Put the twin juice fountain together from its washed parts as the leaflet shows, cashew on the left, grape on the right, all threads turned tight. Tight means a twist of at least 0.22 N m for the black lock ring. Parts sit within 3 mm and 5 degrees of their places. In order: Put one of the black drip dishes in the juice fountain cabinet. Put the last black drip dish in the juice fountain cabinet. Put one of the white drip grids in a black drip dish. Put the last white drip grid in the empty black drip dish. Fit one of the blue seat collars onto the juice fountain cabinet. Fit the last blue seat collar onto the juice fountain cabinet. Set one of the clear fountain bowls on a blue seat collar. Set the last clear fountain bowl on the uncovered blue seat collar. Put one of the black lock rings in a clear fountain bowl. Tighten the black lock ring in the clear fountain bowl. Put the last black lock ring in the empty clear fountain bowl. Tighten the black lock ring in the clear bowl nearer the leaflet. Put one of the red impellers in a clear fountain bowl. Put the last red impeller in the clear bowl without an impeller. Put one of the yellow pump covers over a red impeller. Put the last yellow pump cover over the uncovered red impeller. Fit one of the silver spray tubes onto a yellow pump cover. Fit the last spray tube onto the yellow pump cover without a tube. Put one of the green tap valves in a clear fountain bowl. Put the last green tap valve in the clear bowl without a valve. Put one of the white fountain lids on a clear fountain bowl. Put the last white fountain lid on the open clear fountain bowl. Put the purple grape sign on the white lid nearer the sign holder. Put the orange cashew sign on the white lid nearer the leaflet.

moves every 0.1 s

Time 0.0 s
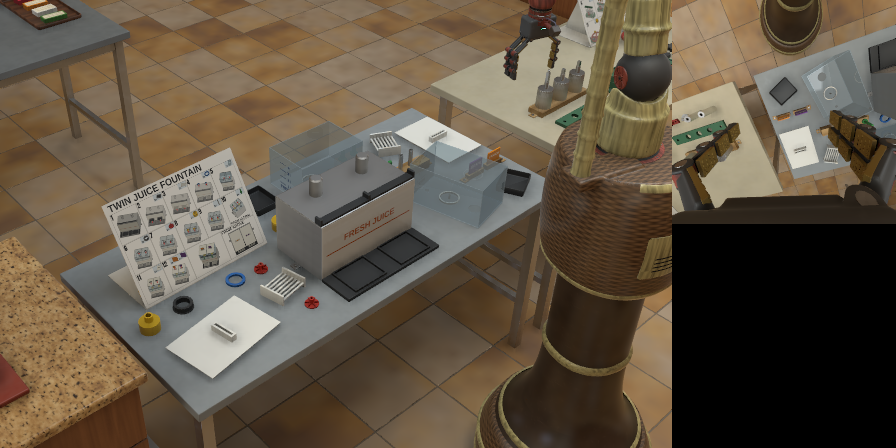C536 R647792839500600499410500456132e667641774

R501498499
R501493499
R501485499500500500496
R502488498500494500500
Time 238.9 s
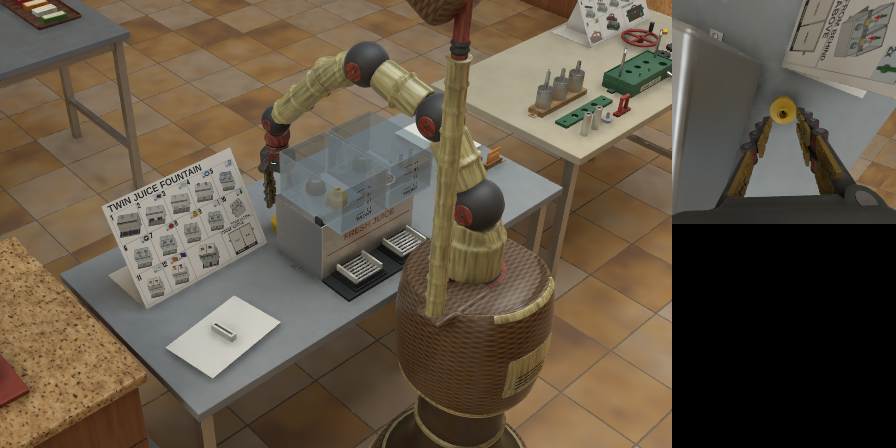C536 R463869781500600500409500540040e524730729

hold
hold
hold
R501499500
R500499500
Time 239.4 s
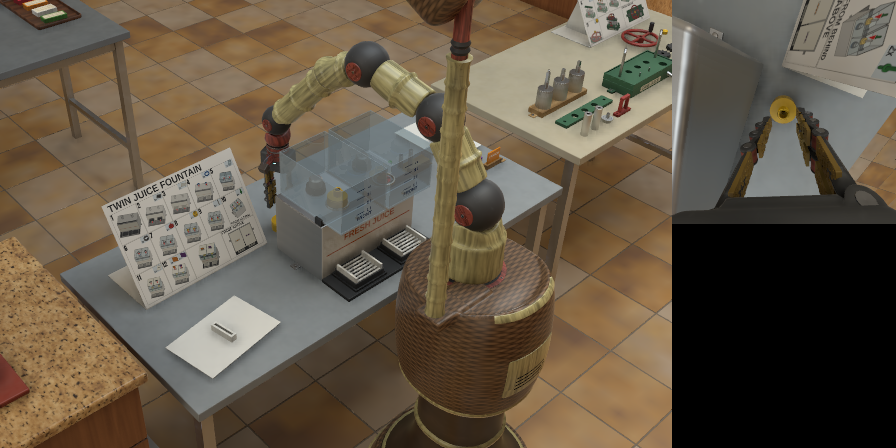C536 R464869781500600500408500540040e524730729

hold
R501498500
hold
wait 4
R502505499
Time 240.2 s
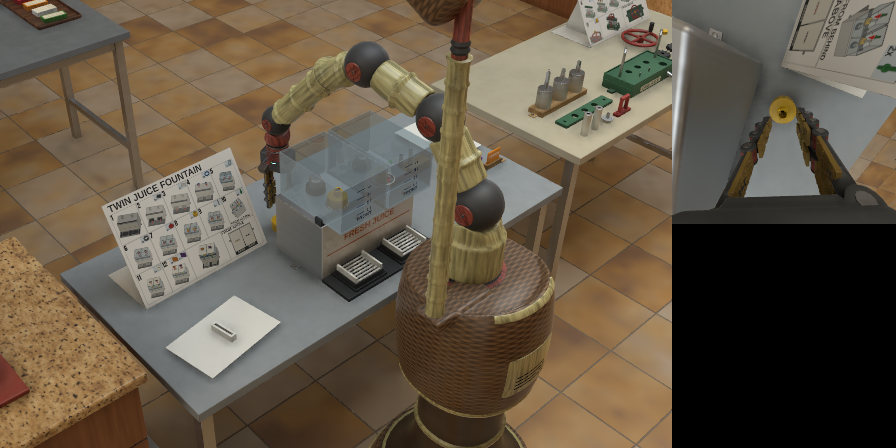C536 R463869781500600500408500540040e524730729

R503512498
R503518498499499501500
R501519500
R502516500
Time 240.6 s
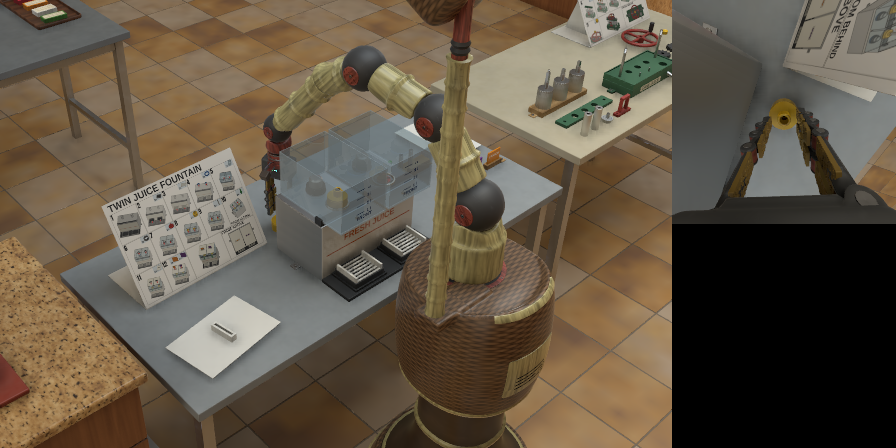C536 R464877781500600500408500540040e522734731

R502511499
R501504499
hold
hold
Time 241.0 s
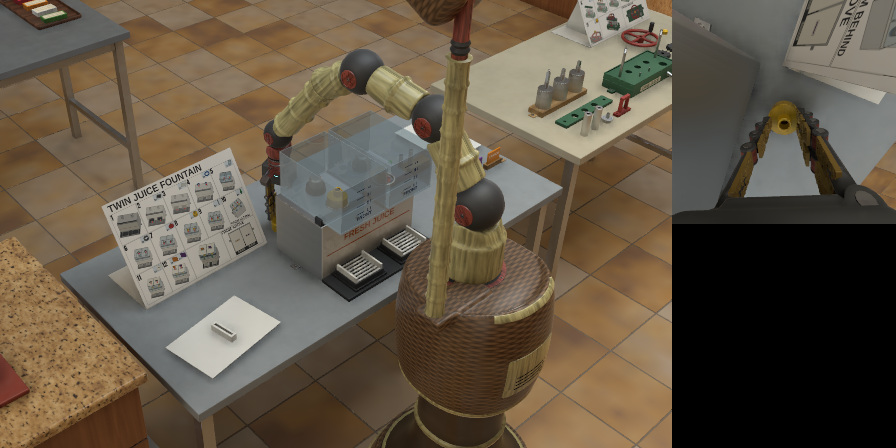C536 R464880781500600500408500540040e521736732

R502499500500500500473
hold
hold
hold
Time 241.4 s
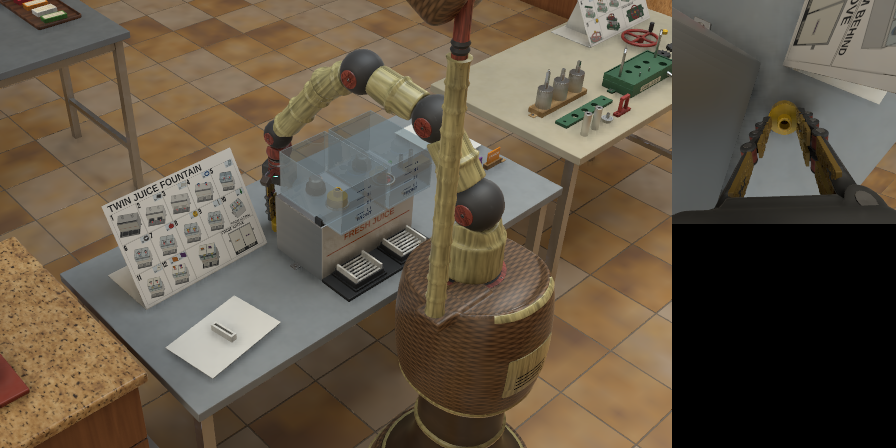C536 R464880781500600500408500540040e521737732

hold
hold
hold
hold
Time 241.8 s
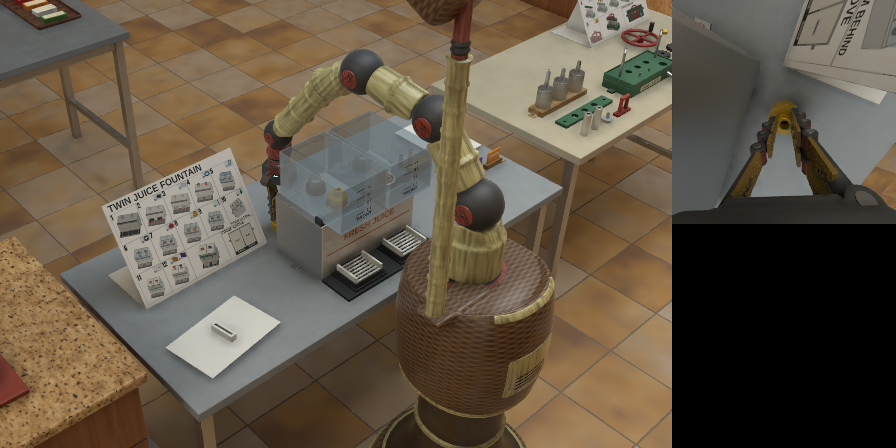C536 R464880781500600500408500540021e521736732

hold
hold
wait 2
R501488500
R501476500
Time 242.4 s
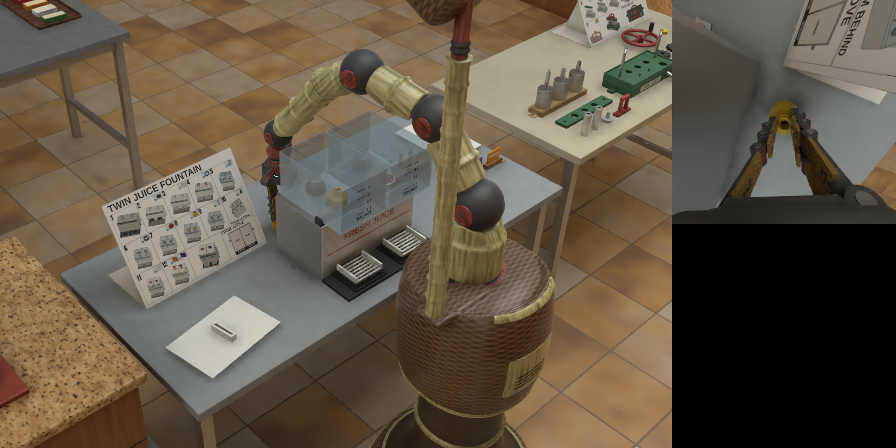C536 R464879781500600500408500540021e522736732

R502459500
R504447499500501500500
R505439499
R507437499
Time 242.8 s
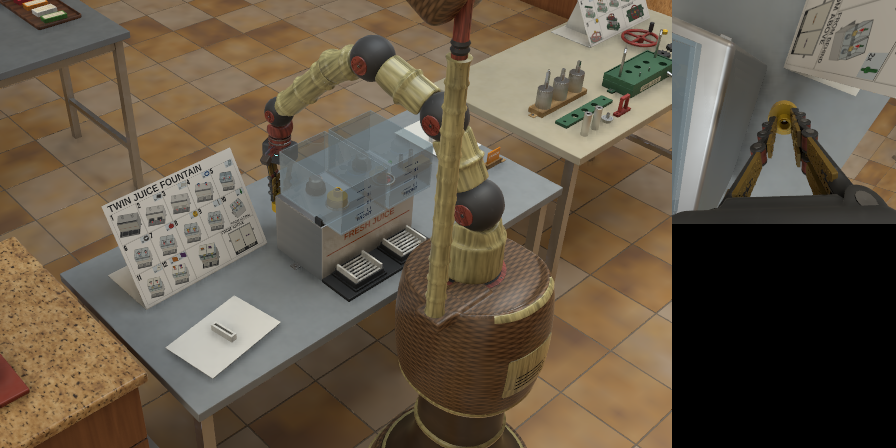C536 R465859780499600500408499540021e528723726

R509436500499501499500
R510436499499502499500
R511436499
R511436498500502500500
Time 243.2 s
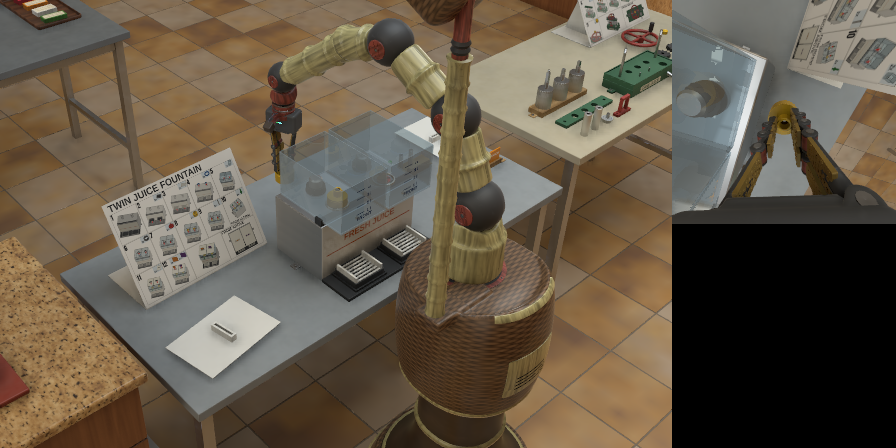C536 R469833780499600500409499542021e538710719

R511435499500502500490
R513436499499502499500
R517438498499503499500
R523441498500504499500
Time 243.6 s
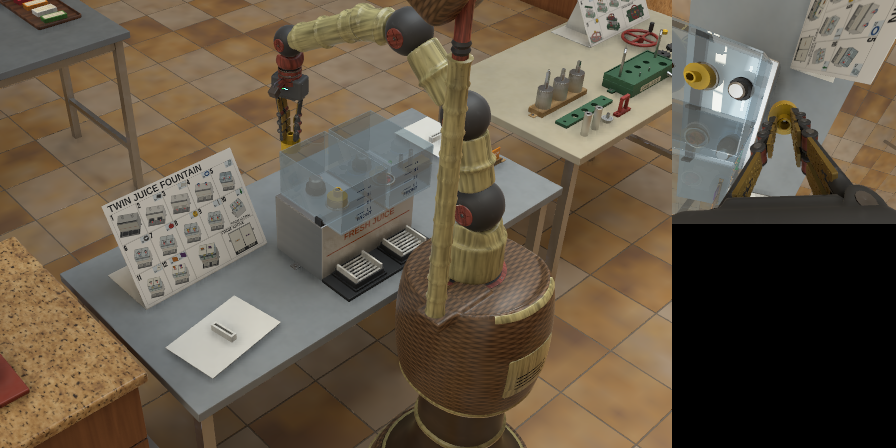C536 R474806779499600500411499545021e548700712

R535448496500506499500
R546457494499507500500
R555469493499509500500
R560478493500510499500
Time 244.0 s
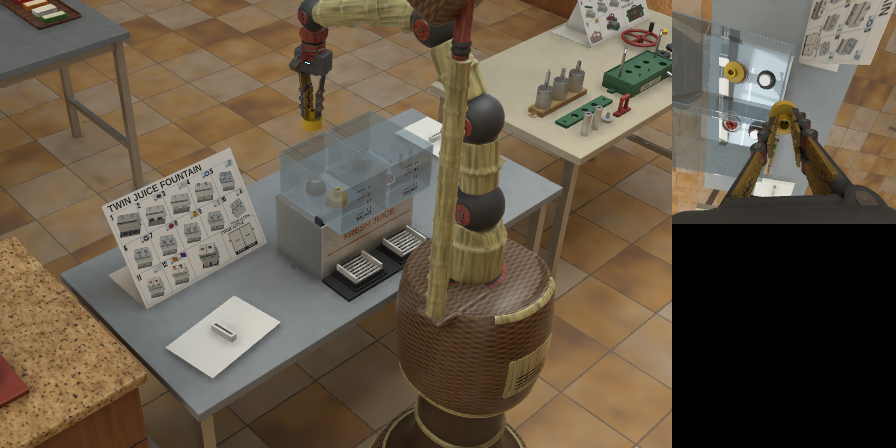C536 R492788777498600500416498554021e563691703

R562487492500510499500
R563491492499510499500
R564494492499510498500
R563497493500510498500
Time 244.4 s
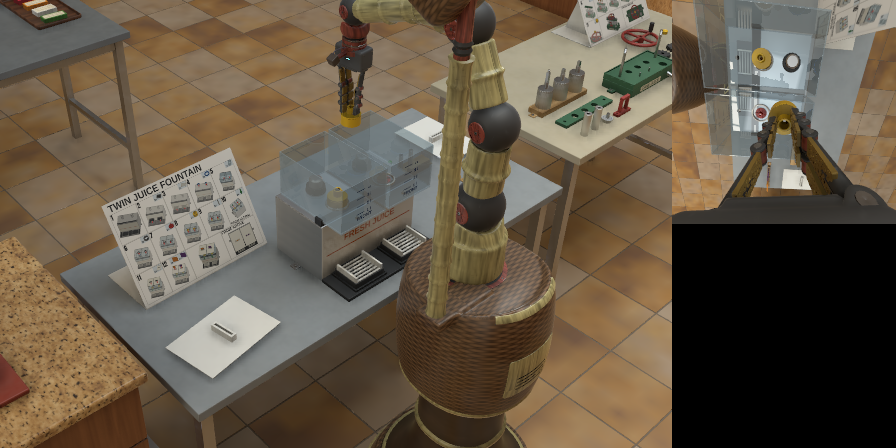C536 R518784774499600500425499566021e577686691

R560508493500510499500
R552522493500508499500
R532540496500505498500
R512553499
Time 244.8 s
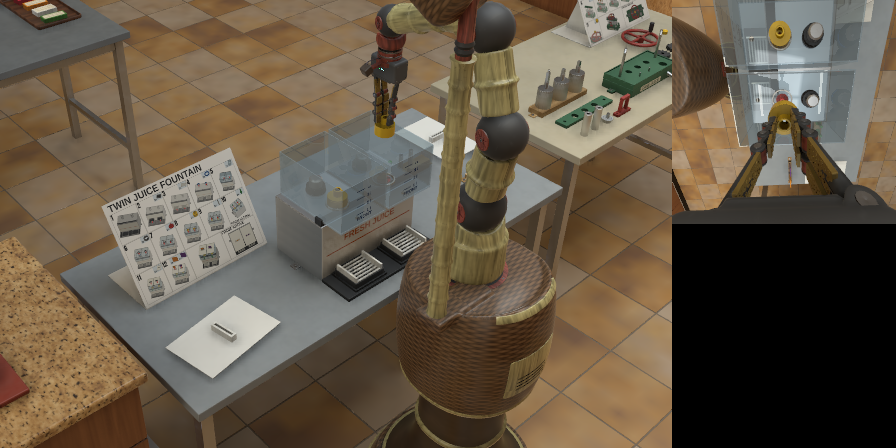C536 R538793771499600501433499574021e584686684

R502555500
R500546500
R501532499
R502520498
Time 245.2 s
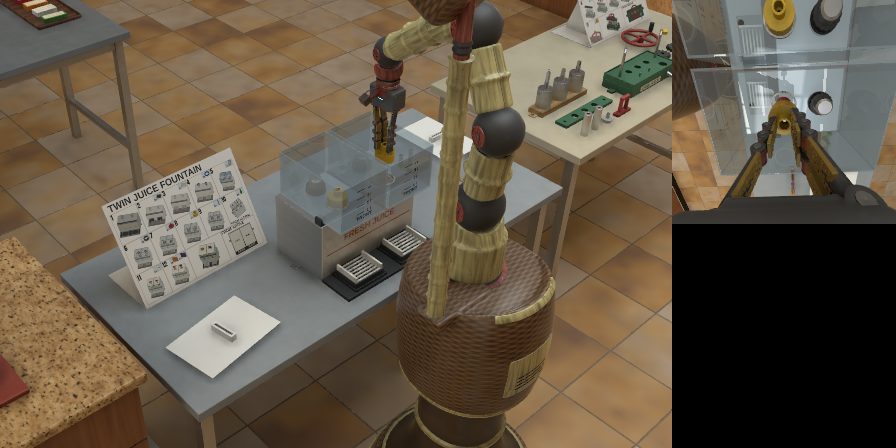C536 R538814771501600500433500574021e580689692

R502509498
hold
R500499500
hold
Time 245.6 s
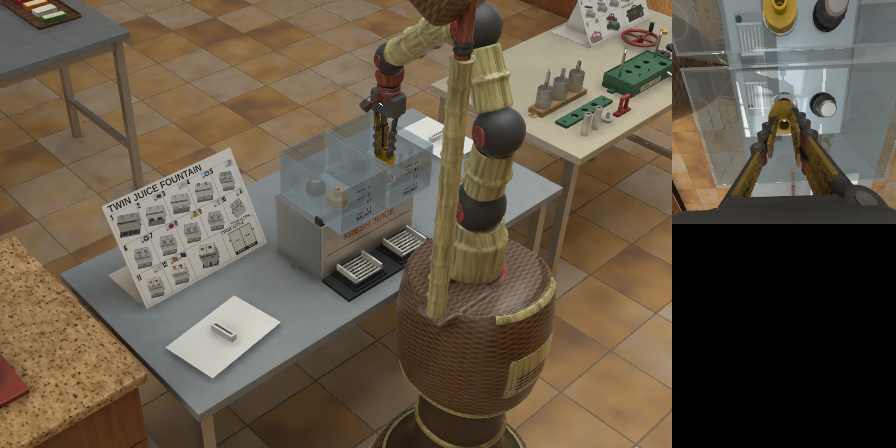C536 R539816771500600501433500574021e579689693

hold
hold
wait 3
R501500499
R501502499
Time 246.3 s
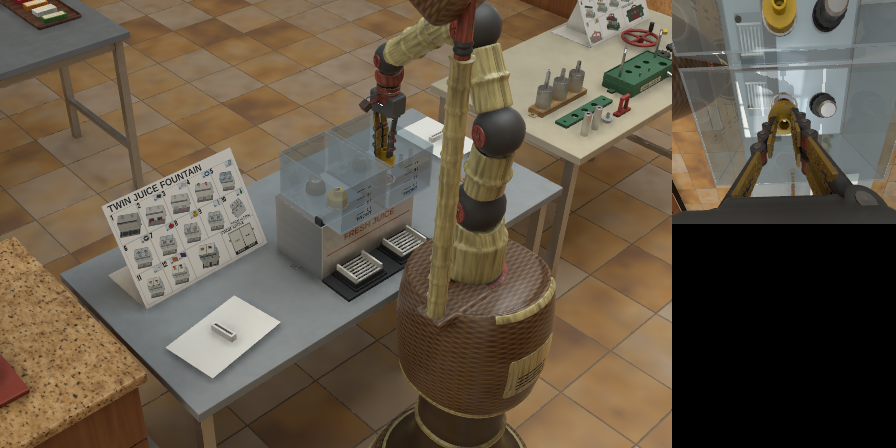C536 R539817771500600501433500574021e579689693

R501503499499500501500
R500503499
R500504499
R501504499
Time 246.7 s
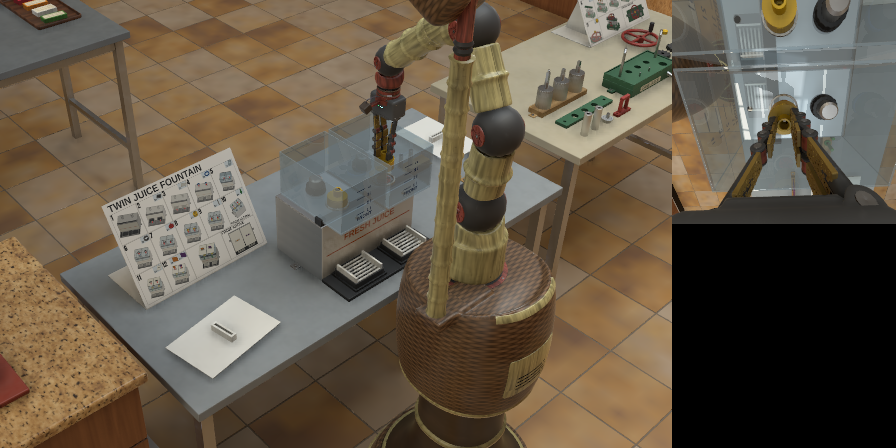C536 R538819771500600500433500574021e579690695

R501504499
R501504499
R501504499
R501504499
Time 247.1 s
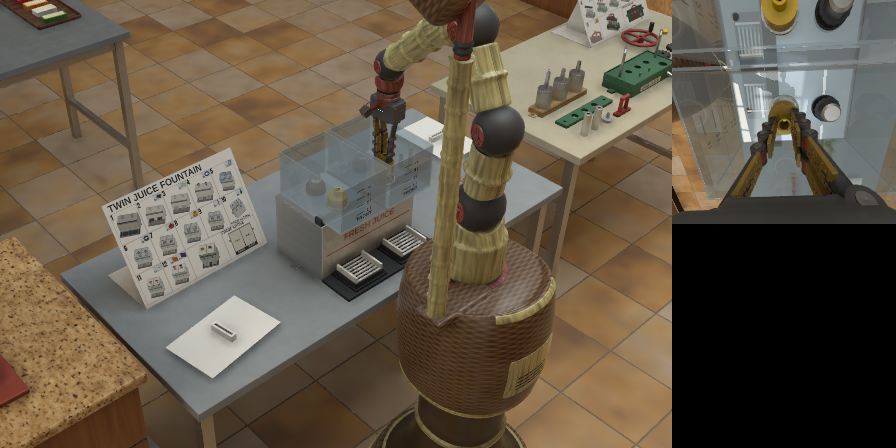C536 R538821771500600500433500574021e578690696

R501503499
R501503499
R501504500
R501504500
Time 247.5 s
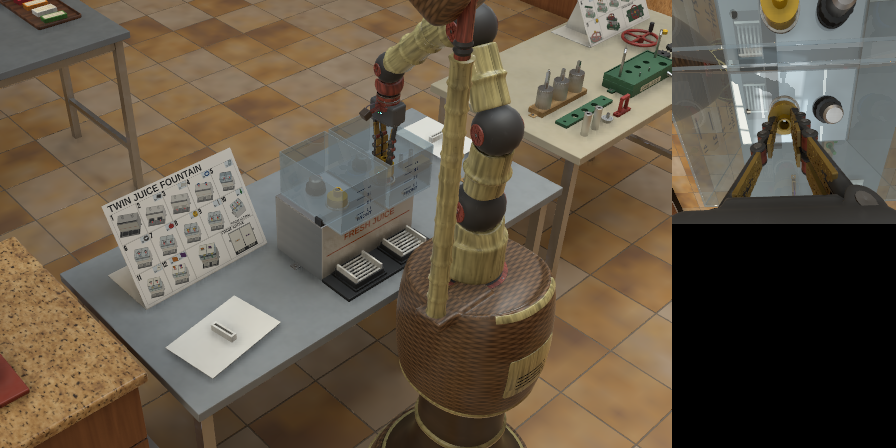C536 R538823771500600500433500574021e577691697

R501504500
R501504499
R501504499
R501503499
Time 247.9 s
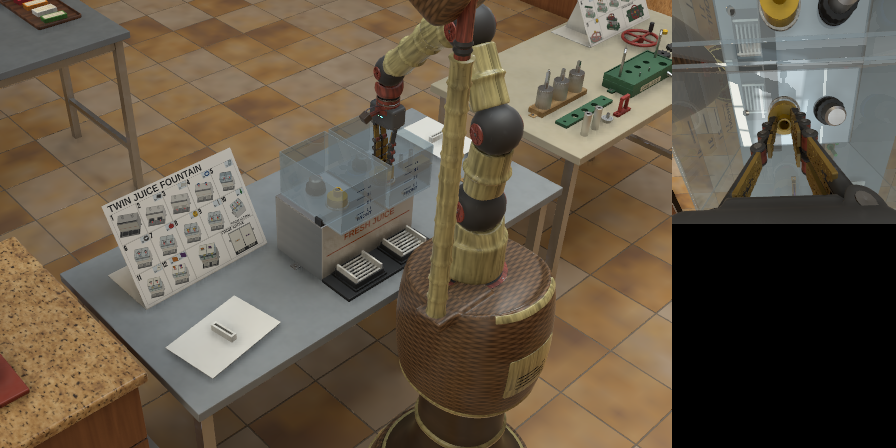C536 R538826771500600500433500574021e577691698

R501503499
R501504499
R500504499
R500503500
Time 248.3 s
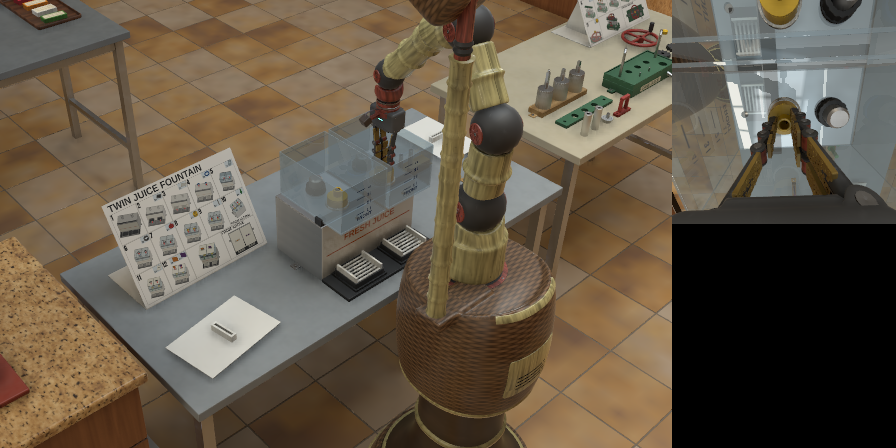C536 R538828771500600500433500574021e576692699

R501503500
R501503500
R501502499
hold
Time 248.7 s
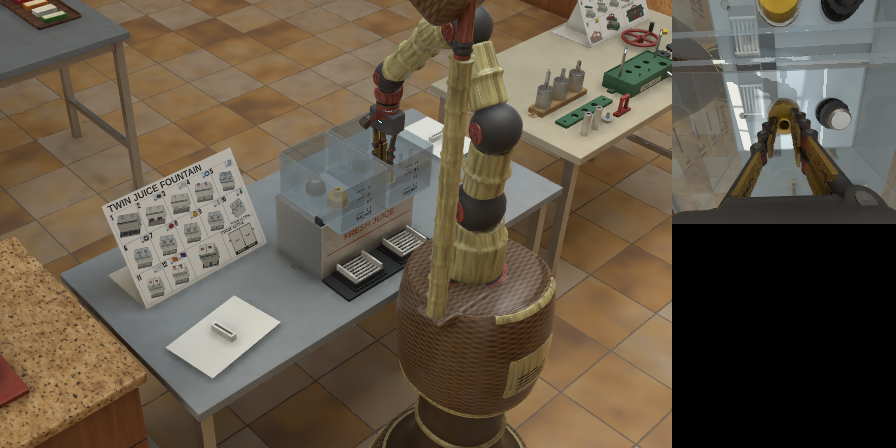C536 R538830771500600500433500574021e576692700

hold
R501499499500500500511
hold
hold
hold
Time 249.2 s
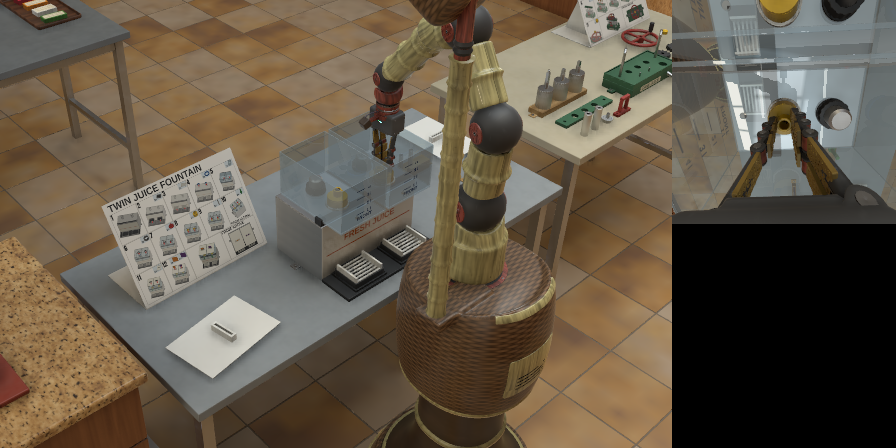C536 R538830771500600500433500574023e576692700

R501499500
hold
hold
hold
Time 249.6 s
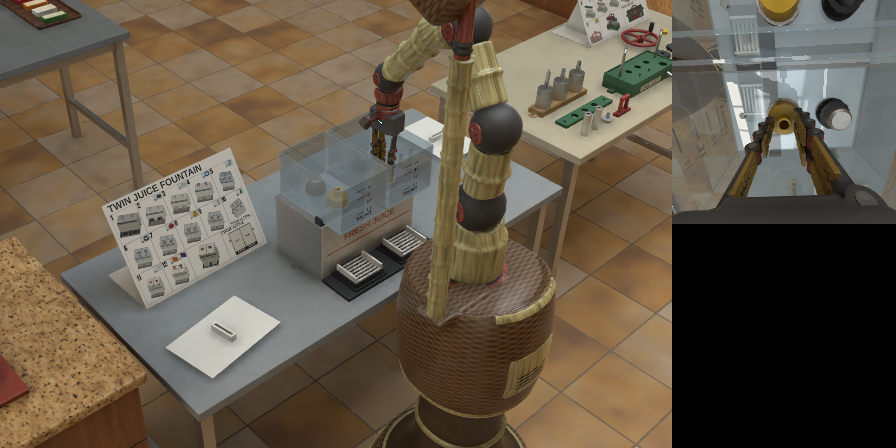C536 R538830771500600500433500574032e576692700

R501489499
R501477499
R501460499
R501448499
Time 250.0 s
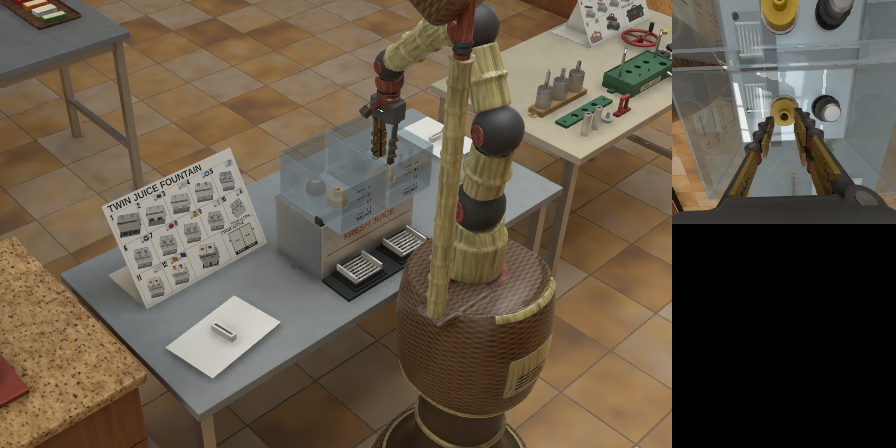C536 R538818771499600500433500574032e578690695

R501440499
R502440503
R506452519499502500500
R512468537499504500497
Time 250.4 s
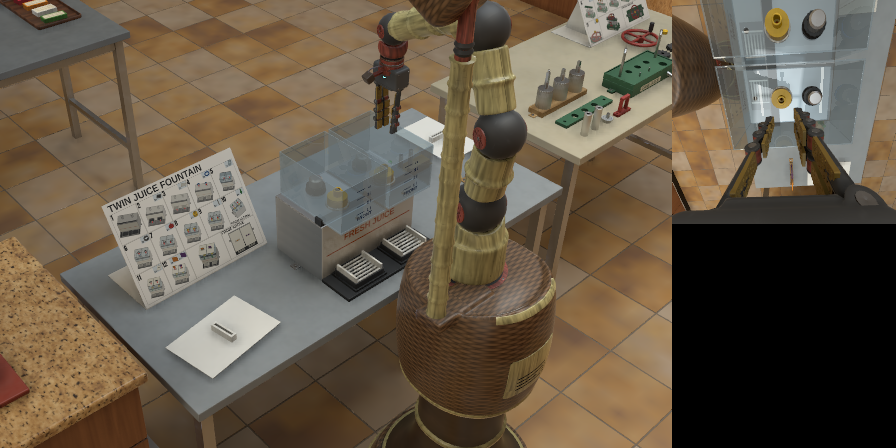C536 R540796776499600500434499575032e583686688

R517490551499505499500
R519507557499505499500
R520519557500505500500
R519525554501505500500
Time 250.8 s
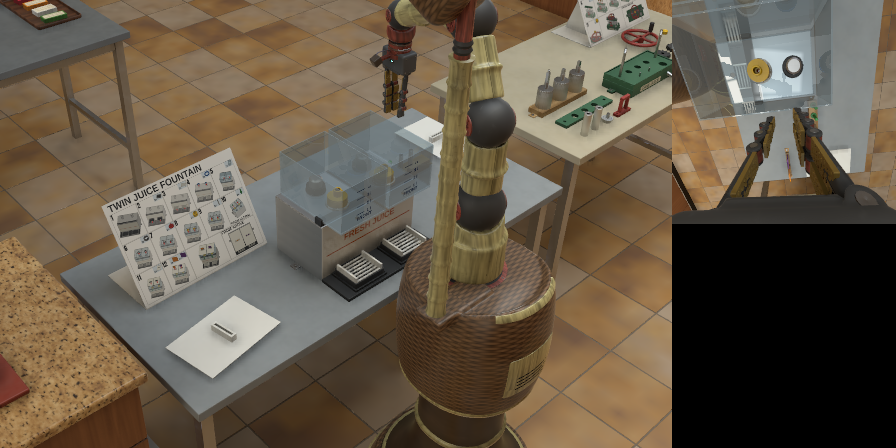C536 R547800800499600499440501580029e579690705

R519530550501505499500
R518533549501505499500
R516536548502505500500
R515539546502504500500
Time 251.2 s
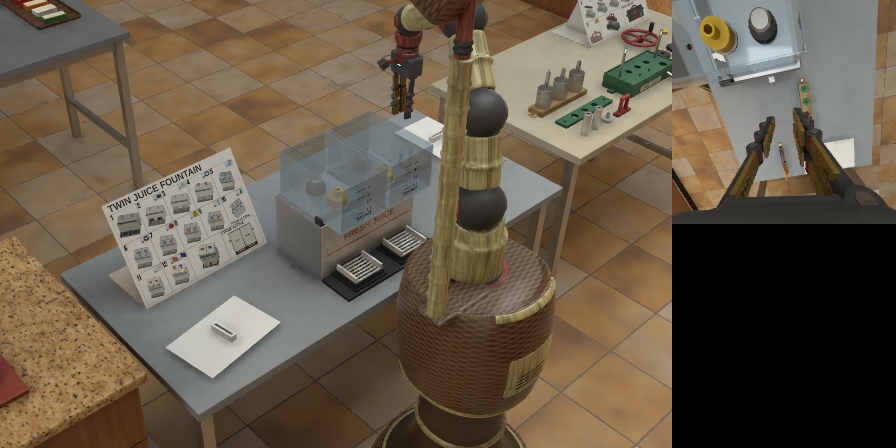C536 R554815821499600498446501584029e576699726

R515540545502504500500
R515541544502504500500
R515541544501505499500
R514542543501504499500
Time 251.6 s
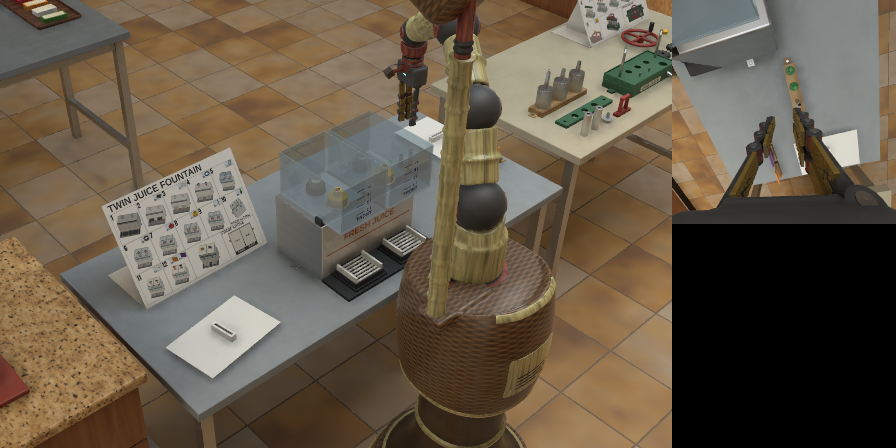C536 R560832840500600498451502587029e576713746

R514543541502504500500
R513545537502504500500
R510543528502503500500
R506540517
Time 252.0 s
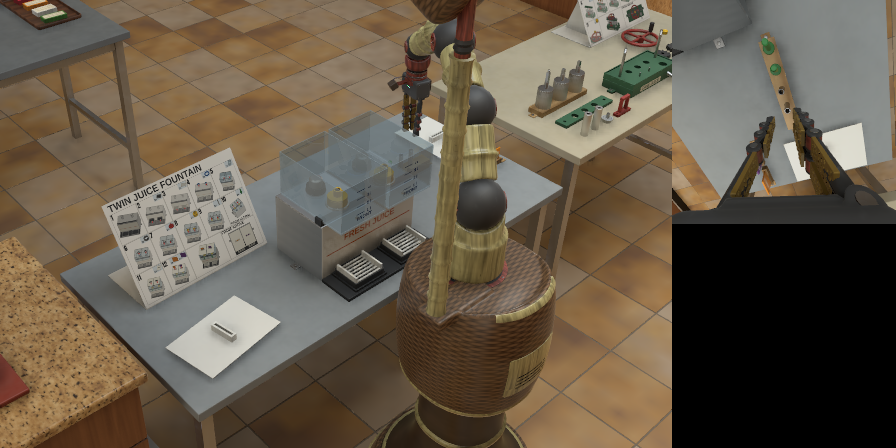C536 R565851855500600498455502589029e577730762

R502531507
R501521501
R500510498
R500502498
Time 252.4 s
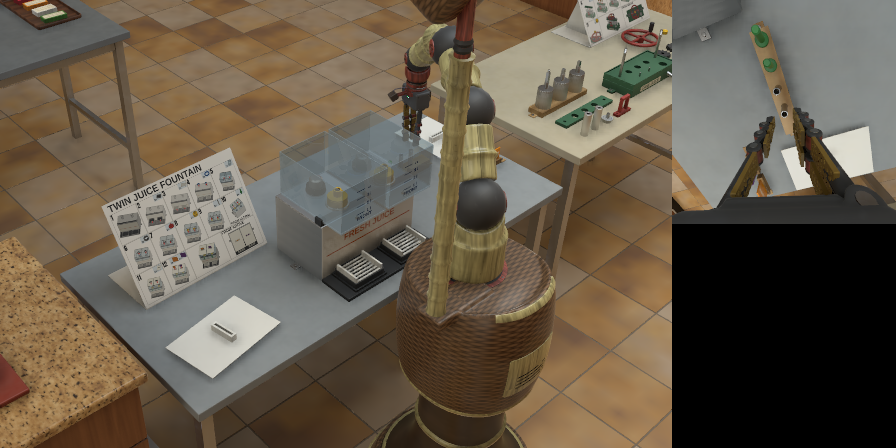C536 R565859856500600499455501589029e577736766

hold
hold
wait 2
R499498498
hold
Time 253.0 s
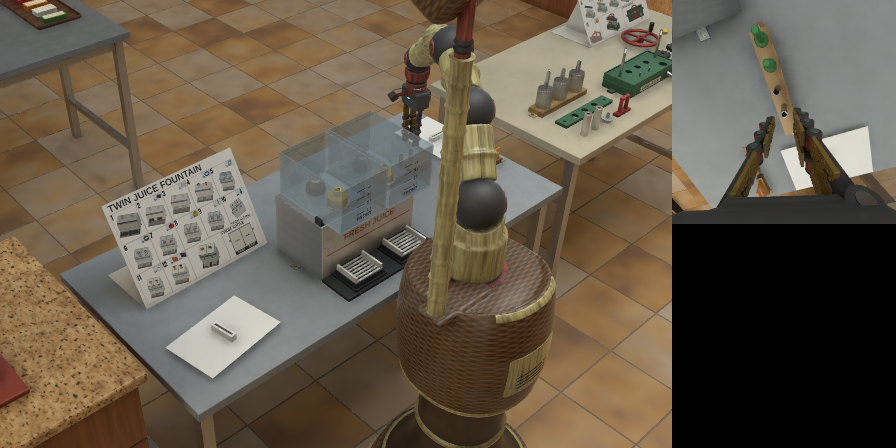C536 R565859856500600500455500589029e577736766

hold
hold
R500498498
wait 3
R499506498
R499515498501501500500
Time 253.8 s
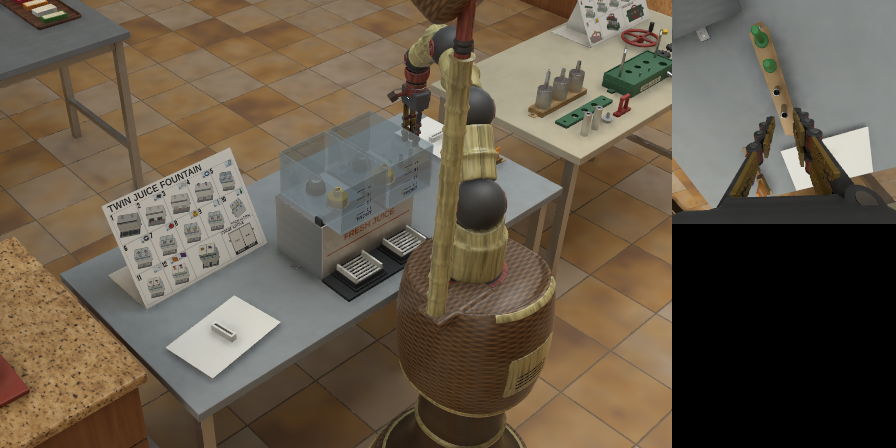C536 R565860856500600500455500589029e577737766

R499525498
R500527498
R500523498
R500514499
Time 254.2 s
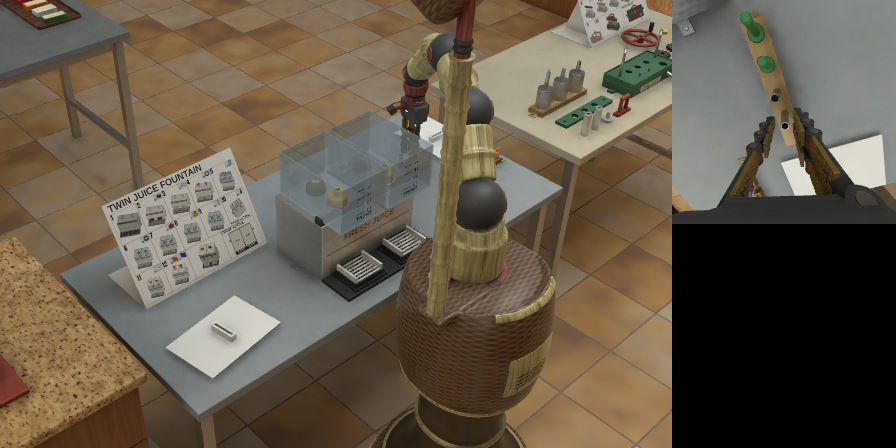C536 R565872855500600500456500590029e577743769

R500506498
hold
hold
R500497499500500500478
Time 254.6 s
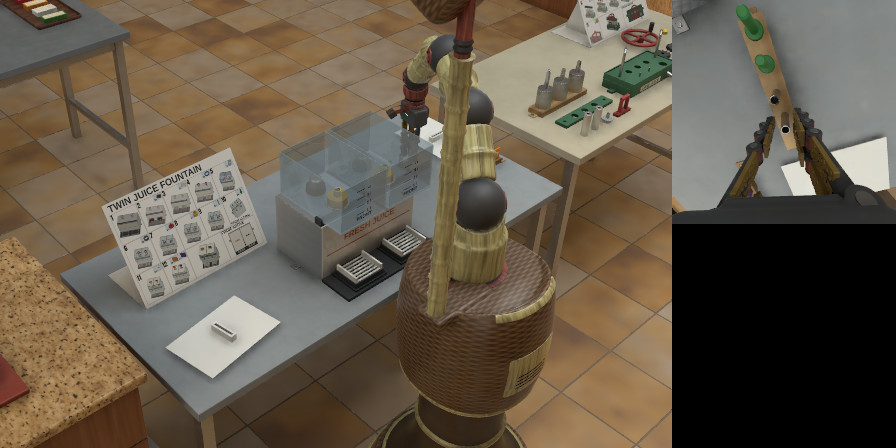C536 R565874855500600500456500590029e576744769

hold
hold
hold
hold
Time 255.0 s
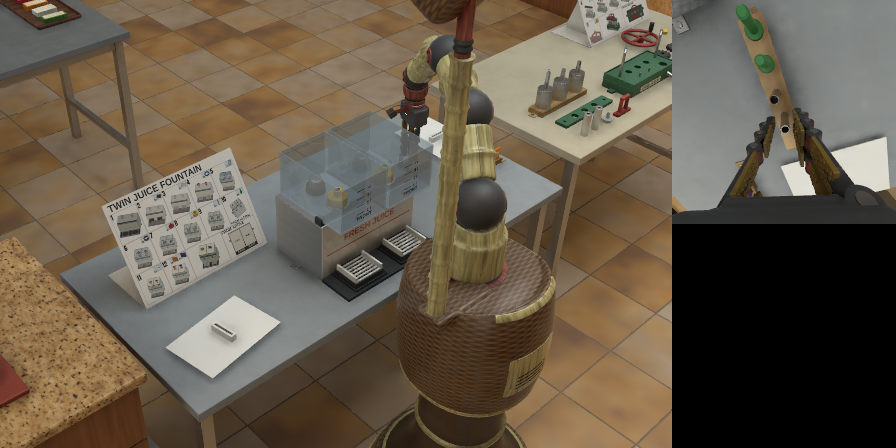C536 R565874855500600500456500590027e576744769

hold
hold
hold
hold
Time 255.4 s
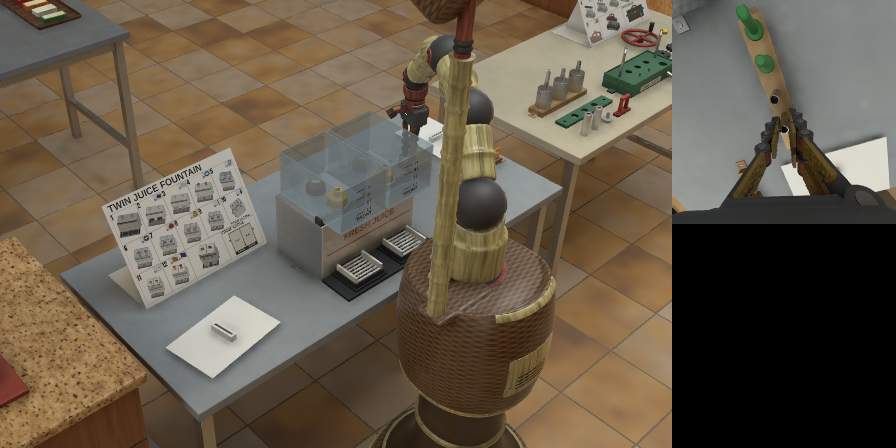C536 R565874855500600500456500590012e576744769

hold
R500498499
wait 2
R500488499
R500476499
R500459498
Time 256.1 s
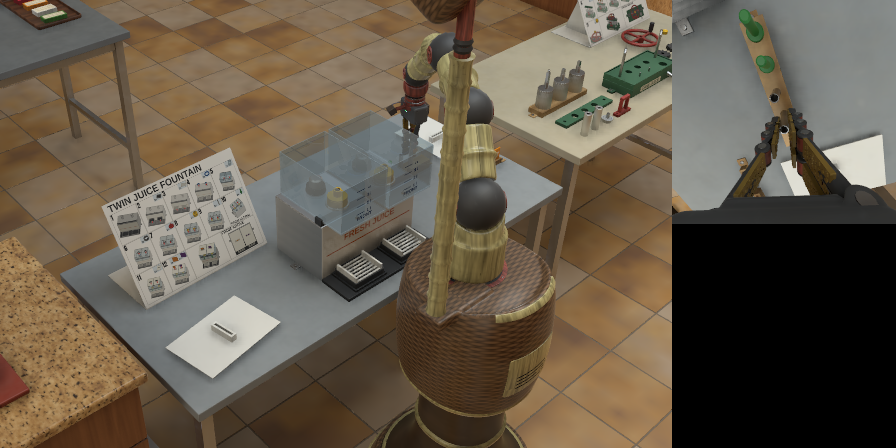C536 R565870856500600500456500590012e577741768

R499448496
R497441490500499500500
R494442480499498500500
R491445470499497500500
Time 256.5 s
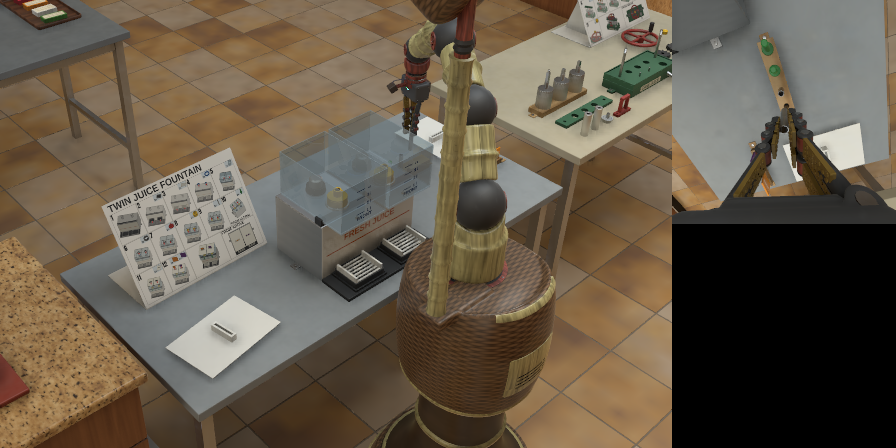C536 R563847852499600501455499589012e577727759

R489449462499497500500
R488452458499496499500
R487452457499496499500
R487452458499496500500
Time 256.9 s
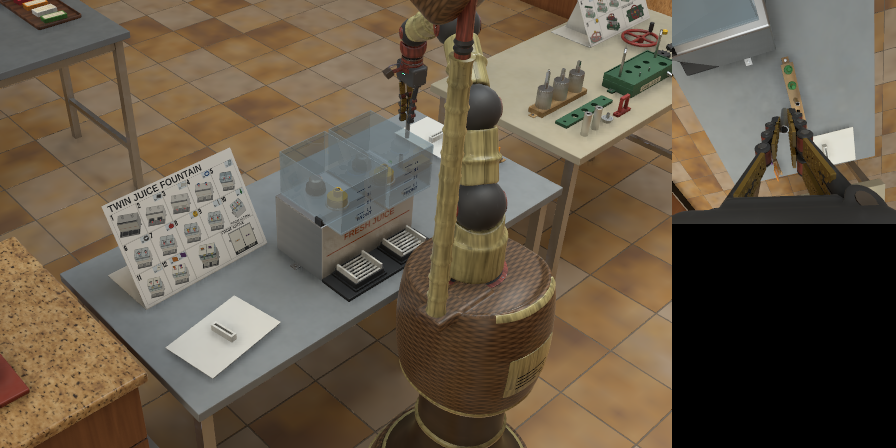C536 R558826835500600502450499587012e576709741

R488452458499496500500
R488452458498496500500
R487452458498496500500
R487453457498496500500
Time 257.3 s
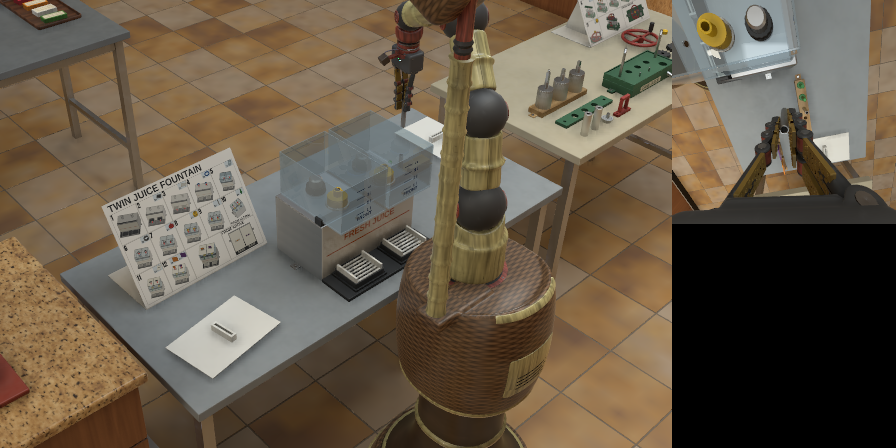C536 R553806818500600502445499584012e577697722

R487455455499496500500
R486457454499496500500
R485459452499495500500
R484463449498495500500
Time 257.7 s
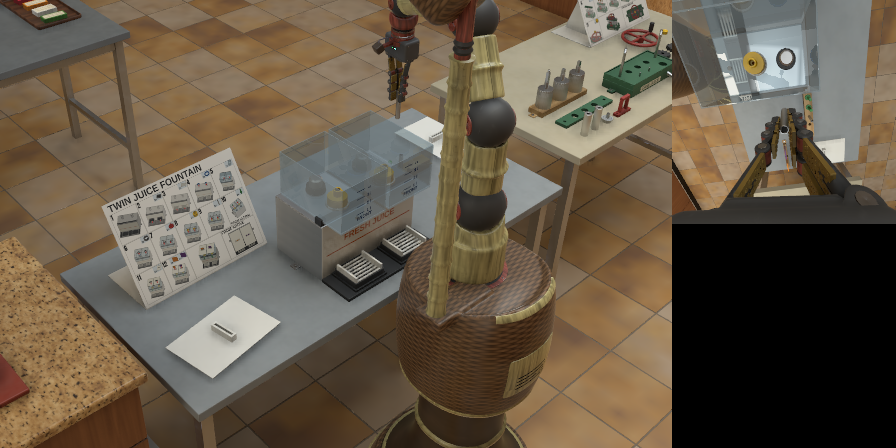C536 R547788799500600502440498580012e580688702

R484470446498495500500
R483481443499495500500
R484495444499495500500
R489521460498496500500
